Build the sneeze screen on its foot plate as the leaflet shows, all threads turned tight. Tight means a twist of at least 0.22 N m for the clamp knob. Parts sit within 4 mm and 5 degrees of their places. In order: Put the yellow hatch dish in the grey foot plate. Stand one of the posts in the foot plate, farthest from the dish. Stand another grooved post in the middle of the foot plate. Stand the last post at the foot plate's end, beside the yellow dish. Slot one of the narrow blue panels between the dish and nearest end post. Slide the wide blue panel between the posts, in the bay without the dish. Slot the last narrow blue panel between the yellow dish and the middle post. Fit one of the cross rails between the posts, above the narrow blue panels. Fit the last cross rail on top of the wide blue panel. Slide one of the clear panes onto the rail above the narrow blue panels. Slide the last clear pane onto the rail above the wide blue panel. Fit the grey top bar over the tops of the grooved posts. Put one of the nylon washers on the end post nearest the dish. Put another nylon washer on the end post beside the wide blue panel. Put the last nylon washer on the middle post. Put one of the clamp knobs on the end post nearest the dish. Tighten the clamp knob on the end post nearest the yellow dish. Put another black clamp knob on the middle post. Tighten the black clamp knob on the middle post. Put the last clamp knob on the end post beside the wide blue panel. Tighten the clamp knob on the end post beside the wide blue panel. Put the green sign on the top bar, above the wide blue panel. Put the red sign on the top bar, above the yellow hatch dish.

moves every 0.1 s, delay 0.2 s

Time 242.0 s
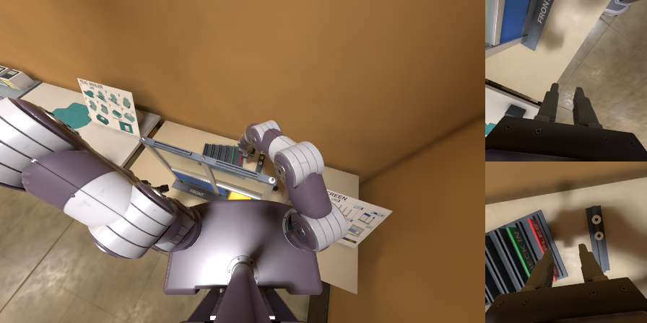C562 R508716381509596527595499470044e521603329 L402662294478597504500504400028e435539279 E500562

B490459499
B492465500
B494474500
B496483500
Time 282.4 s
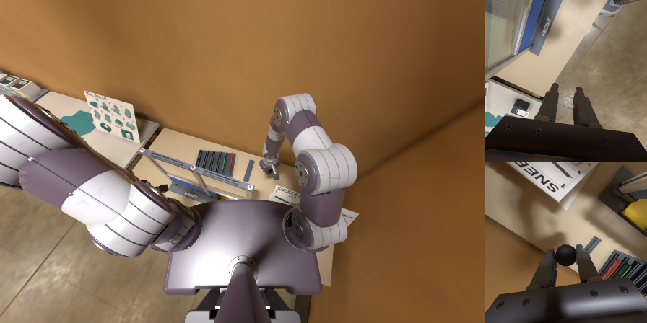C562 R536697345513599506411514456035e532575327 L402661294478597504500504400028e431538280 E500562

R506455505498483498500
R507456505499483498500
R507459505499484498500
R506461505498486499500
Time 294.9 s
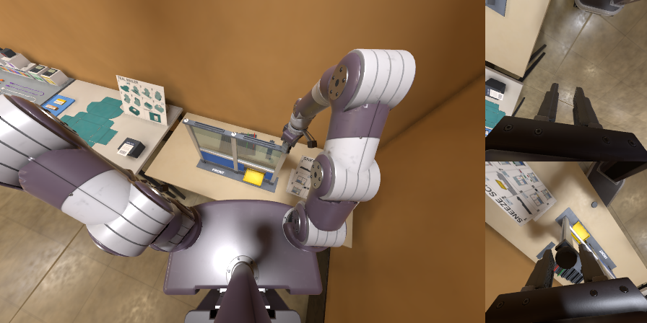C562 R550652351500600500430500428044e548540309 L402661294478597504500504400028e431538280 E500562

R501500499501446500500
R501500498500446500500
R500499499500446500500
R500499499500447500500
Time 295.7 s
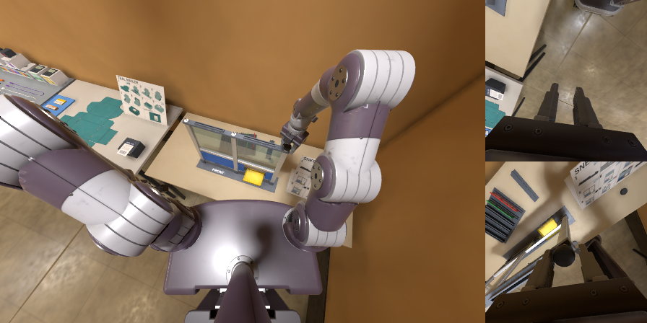C562 R550652351500600500577500436044e548540309 L402661294478597504500504400028e431538280 E500562

R501499499500497500500
R501499499500523500493
R501499499500544500500
R501499499500553499500
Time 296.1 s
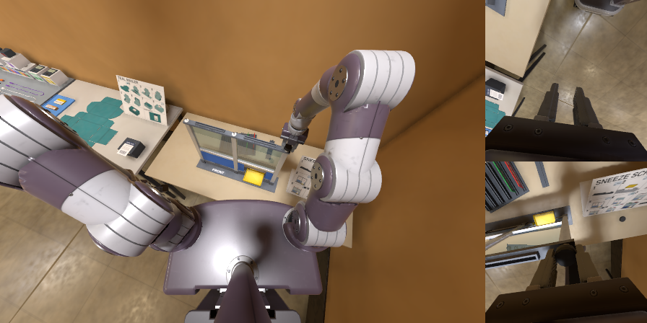C562 R550652351500600500592500460035e548540309 L402661294478597504500504400028e431538280 E500562

R501499499500554499500
R501499499500554499500
R501499498500554500500
R500499498500554500500
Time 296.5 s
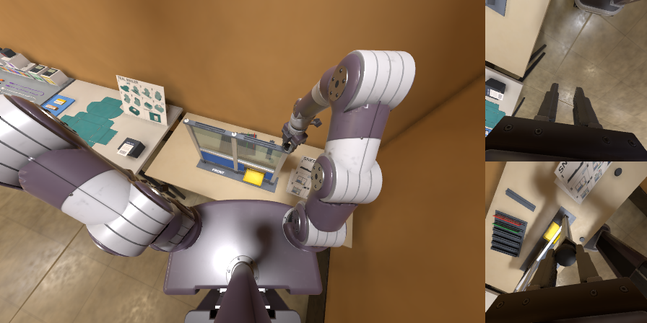C562 R550652351500600500537500407035e548540309 L402661294478597504500504400028e431538280 E500562

R500499499500555500500
R501499499500555500500
R501499499500554500500e500499502
R501499499500554499500
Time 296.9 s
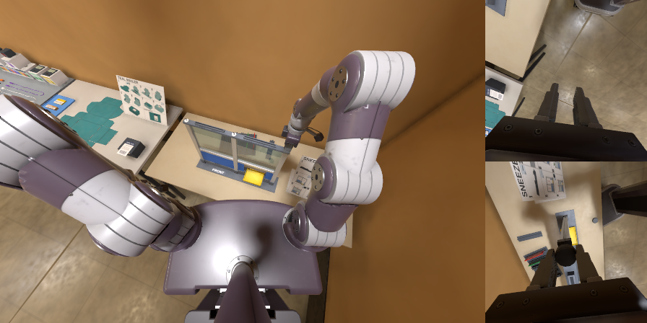C562 R550652351500600500456500410035e548540308 L402661294478597504500504400028e431538280 E500562

R501499499500554499500
R501499499500554500500
R501499499500554499500
R501499498500554499500
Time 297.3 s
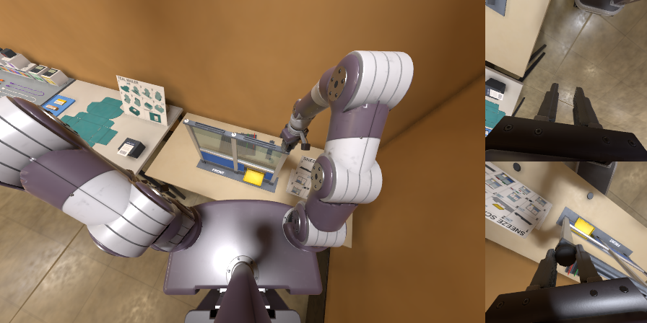C562 R550653351500600500404500471035e548540309 L402661294478597504500504400028e431539280 E500562

R501499498500554499500
R501499499500555499500
R501499499500555499500
R501499498500554499500
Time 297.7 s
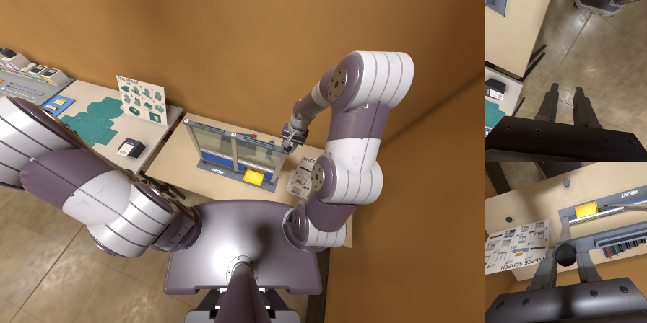C562 R550653351499600500414499550035e548541309 L402661294478597504500504400028e431539280 E500562

R500499498500554499500
R500499498499553500500
R500499499499553500500
R501499499499554500500
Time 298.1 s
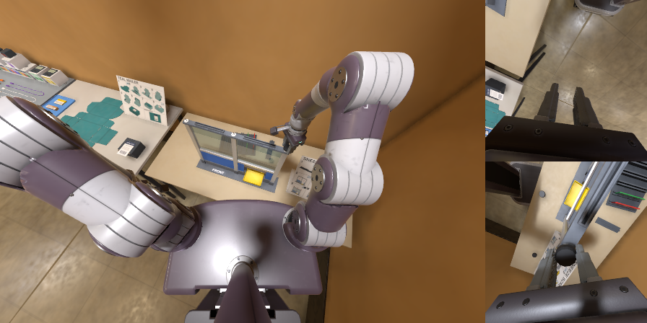C562 R550653351500600501479499598035e548540309 L402661294478597504500504400028e431539280 E500562

R501498498500555500500
R500498498500554500500
R500498499500555500500
R500498499500554500500
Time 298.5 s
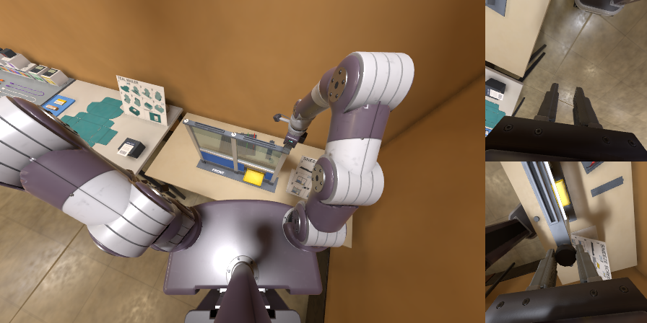C562 R550653351500600501557500582035e548541308 L402661294478597504500504400028e431539280 E500562

R500498499500550500500
R500498499500531499500
R501498499500511499500
hold
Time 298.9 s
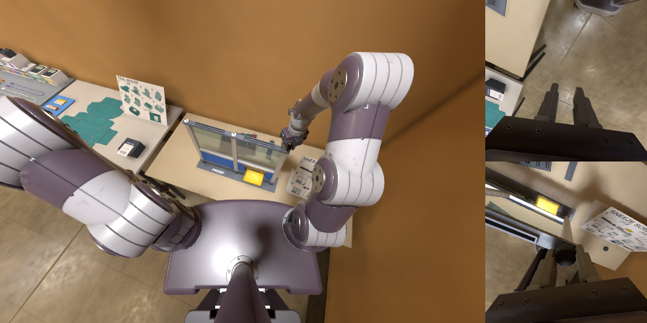C562 R550653351499600500598500521035e548541308 L402661294478597504500504400028e431539280 E500562

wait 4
R500497499
hold
hold
R501498499500498500510
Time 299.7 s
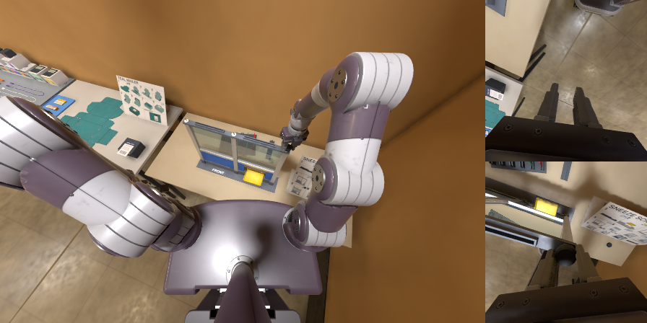C562 R550653351500600500599500517035e548541309 L402661294478597504500504400028e431539280 E500562

R501498499500493500500
R501499498500475500500
R500500498500456500500
R500500499500448500500
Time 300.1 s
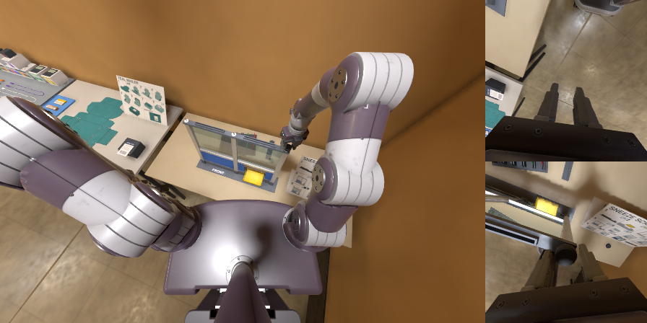C562 R550653351499600500598501519045e548541309 L402661294478597504500504400028e431539280 E500562

R501500499500446500500
R501499499500445500500
R500499499500447501500
R500499499500446501500
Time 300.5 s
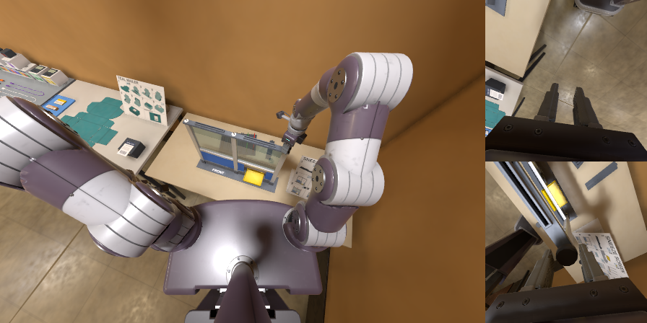C562 R550653351500600500566500575045e548541309 L402661294478597504500504400028e431539280 E500562

R501500499500446500500
R501500499500446500500
R500499499500446501500
R500499499500447501500
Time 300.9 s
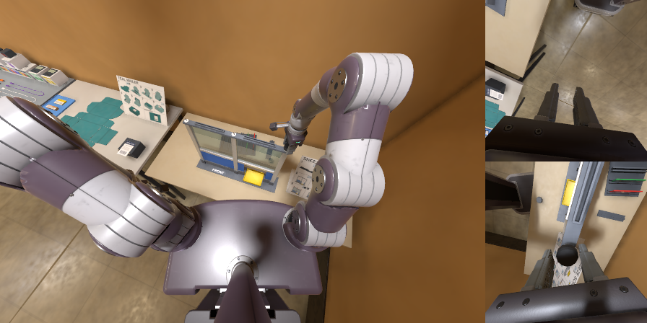C562 R550653351500600500480500598045e548541309 L402661294478597504500504400028e431539280 E500562

R500500499500447500500
R501499499500446500500
R501499499500446500500
R500499499500446500500
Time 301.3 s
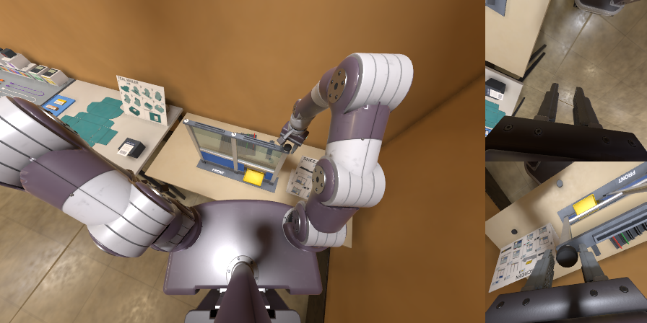C562 R550653351500600500415500552045e548541308 L402661294478597504500504400028e431539280 E500562

R500499499500446500500
R501500499500446501500
R501500499500446501500
R500499499500446500500
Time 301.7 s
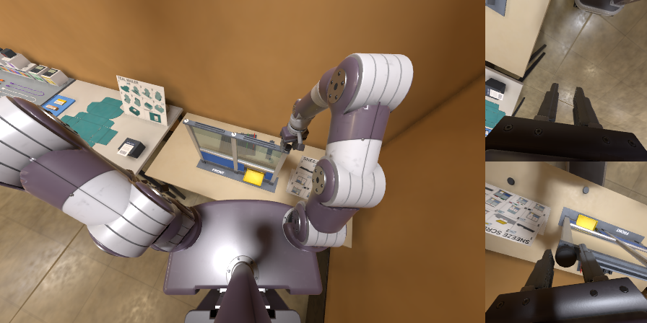C562 R550653351500600500404500472045e548541308 L402661294478597504500504400028e431539280 E500562

R500499499500447500500
R500499498500446500500
R501500499500446500500
R501500499500446500500
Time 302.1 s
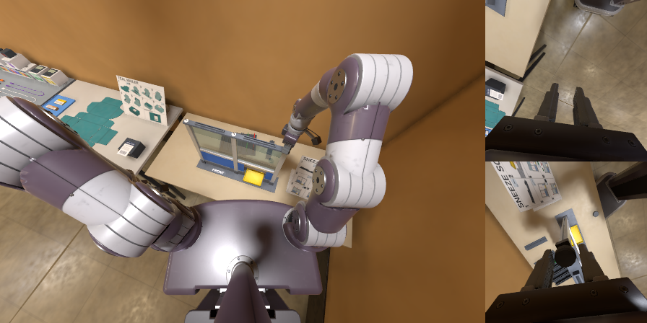C562 R550653351500600500455500411045e548541308 L402661294478597504500504400028e431539280 E500562

R501499499500447500500
R500499499501446501500
R500499499501446501500
R501499499500446500500
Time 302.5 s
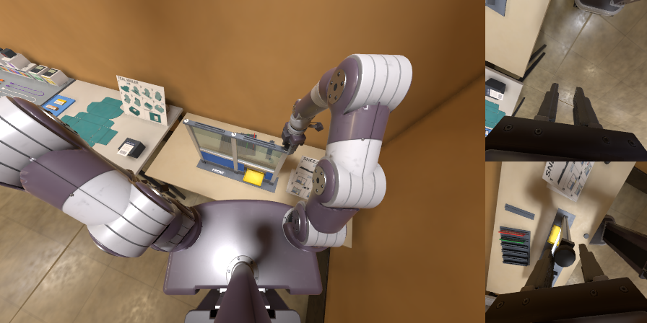C562 R550653351500600500535500406045e548541308 L402661294478597504500504400028e431539280 E500562

R501499499500451500486
R500500499500471500500
R500500499500495500500
R500500499500523500500
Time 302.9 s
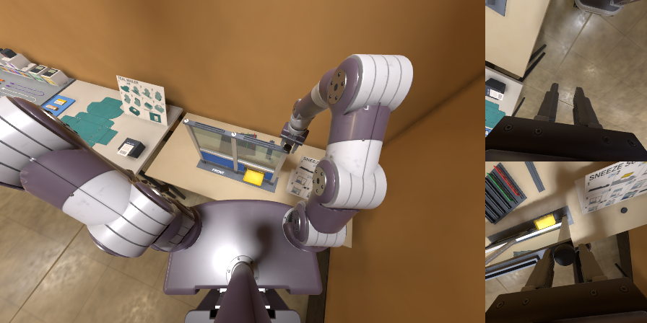C562 R550653351500600500591500459035e548541308 L402661294478597504500504400028e431539280 E500562

R501500499500544500493
R501500499500553500504
R501499499500554500500
R501499499500554500500
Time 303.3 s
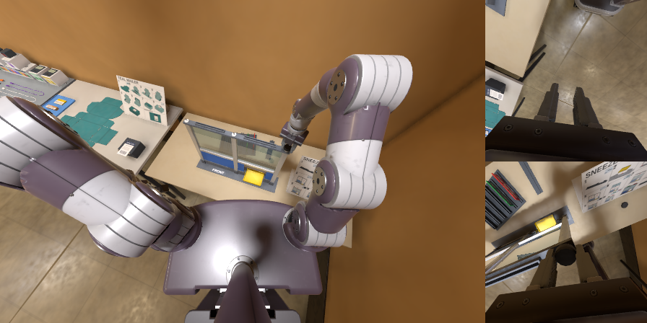C562 R550653351500600500577500436035e548541308 L402661294478597504500504400028e431539280 E500562

R501499499500553499500
R501499499500554499500
R501499498500555500500
R501499498500553500500
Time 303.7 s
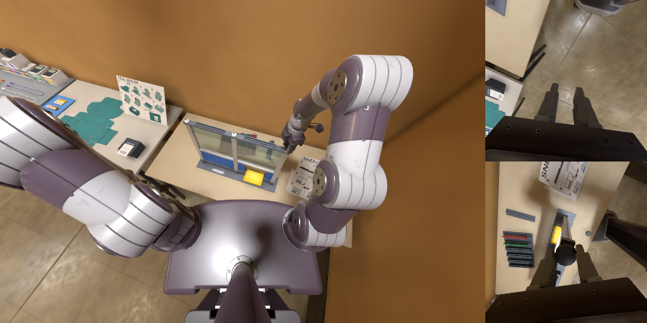C562 R550653351500600500506500400035e548541308 L402661294478597504500504400028e431539280 E500562

R501499499500553500500
R501499499500554499500
R501499499500554499500e500498502
R500499499501554499500
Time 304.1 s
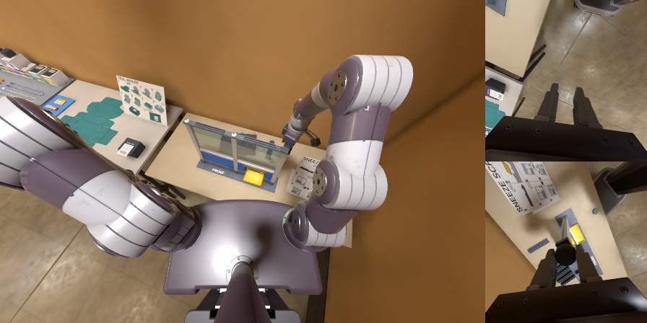C562 R550653351500600500439500421035e548541308 L402661294478597504500504400028e431539280 E500562

R501499499501555499500
R501499499500554499500
R501499499500554499500
R501499499500554499500
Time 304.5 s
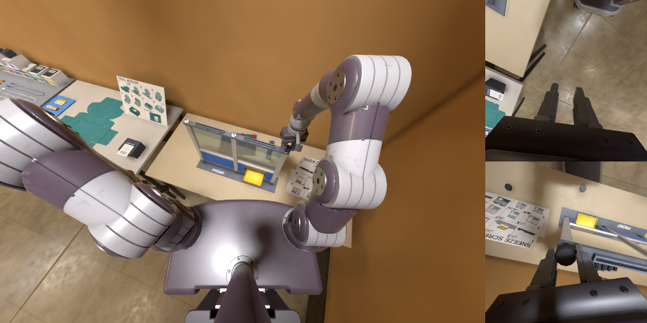C562 R550654351500600500400500502035e548541308 L402662294478597504500504400028e431540280 E500562

R501499499500554500500
R501499499500554500500
R501499499500554499500
R500499498500555499500
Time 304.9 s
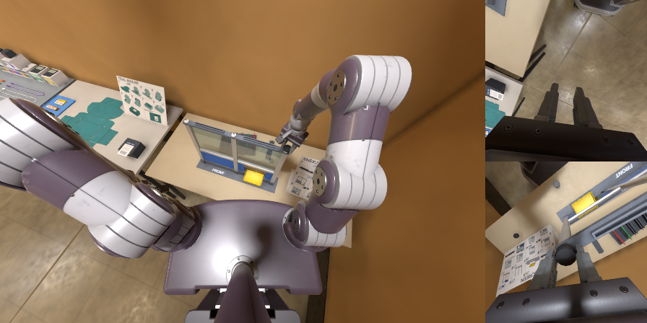C562 R550654351499600500433499574035e548542308 L402662294478597504500504400028e431540280 E500562

R500499498500554500500
R500499499500554500500
R500499499500554500500
R500499499500554500500
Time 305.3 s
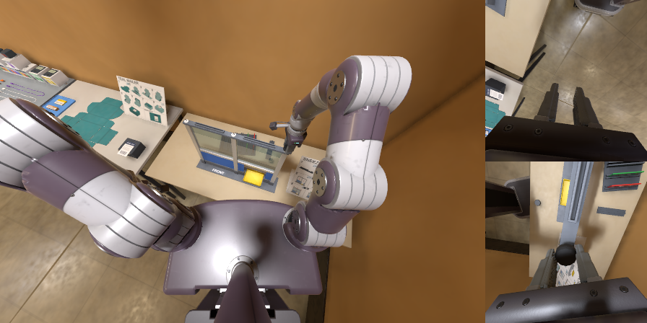C562 R550654351500600501509499600035e548542308 L402662294478597504500504400028e431540280 E500562

R501499499500555500500
R501499499500554500500
R500499499500550499500
R500499499500531499500
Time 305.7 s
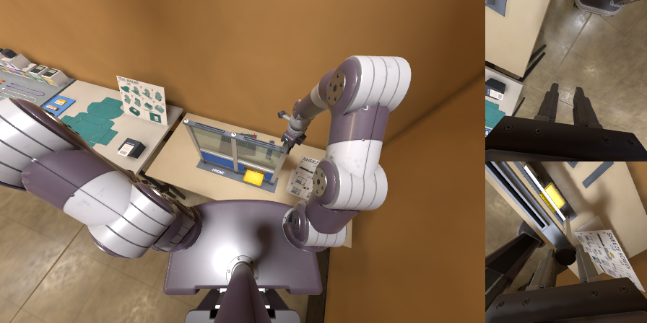C562 R550654351500600500579500561035e548542308 L402662294478597504500504400028e431540280 E500562

hold
hold
hold
hold
